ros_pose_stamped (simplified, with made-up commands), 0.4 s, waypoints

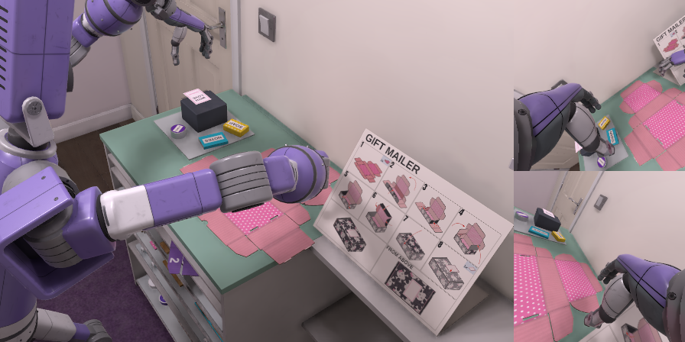R 692 -110 937, 20 21 -96, 67 68 29, 72, tips 15 3 125, 21 89 125, 4 90 125, -12 90 122. L 554 224 1189, -3 0 -100, -100 4 3, 71, tips 15 -3 125, 21 -89 125, 4 -90 125, -12 -90 122. Base. Camera -14 -875 1817, 45 63 -64, 82 -57 1
right_pose: {position: {x: 0.6921, y: -0.1102, z: 0.9366}, orientation: {x: 0.376, y: 0.915, z: 0.137, w: 0.055}}
right_gripper: {position: 0.0715}
right_thumb: {thumb_x: 0.0152, thumb_y: 0.0034, thumb_z: 0.1245}
right_index: {index_x: 0.0210, index_y: 0.0894, index_z: 0.1254}
right_middle: {middle_x: 0.0040, middle_y: 0.0904, middle_z: 0.1253}
right_ring: {ring_x: -0.0124, ring_y: 0.0902, ring_z: 0.1217}
left_pose: {position: {x: 0.5536, y: 0.2239, z: 1.1887}, orientation: {x: 0.693, y: -0.721, z: -0.013, w: 0.010}}
left_gripper: {position: 0.0714}
left_thumb: {thumb_x: 0.0153, thumb_y: -0.0034, thumb_z: 0.1245}
left_index: {index_x: 0.0209, index_y: -0.0894, index_z: 0.1254}
left_middle: {middle_x: 0.0041, middle_y: -0.0902, middle_z: 0.1253}
left_ring: {ring_x: -0.0124, ring_y: -0.0904, ring_z: 0.1216}
base: {forward: 0.0000, left: 0.0000, turn_left: 0.000}

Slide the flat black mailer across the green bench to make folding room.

right_pose: {position: {x: 0.6929, y: -0.1099, z: 0.9151}, orientation: {x: 0.376, y: 0.915, z: 0.137, w: 0.056}}
right_gripper: {position: 0.0570}
right_thumb: {thumb_x: 0.0157, thumb_y: 0.0203, thumb_z: 0.1236}
right_index: {index_x: 0.0210, index_y: 0.0811, index_z: 0.1253}
right_middle: {middle_x: 0.0040, middle_y: 0.0853, middle_z: 0.1248}
right_ring: {ring_x: -0.0125, ring_y: 0.0861, ring_z: 0.1217}
left_pose: {position: {x: 0.5717, y: 0.2270, z: 1.0970}, orientation: {x: 0.676, y: -0.736, z: -0.029, w: 0.021}}
left_gripper: {position: 0.0569}
left_thumb: {thumb_x: 0.0158, thumb_y: -0.0203, thumb_z: 0.1236}
left_index: {index_x: 0.0209, index_y: -0.0811, index_z: 0.1253}
left_middle: {middle_x: 0.0041, middle_y: -0.0852, middle_z: 0.1248}
left_ring: {ring_x: -0.0124, ring_y: -0.0863, ring_z: 0.1216}
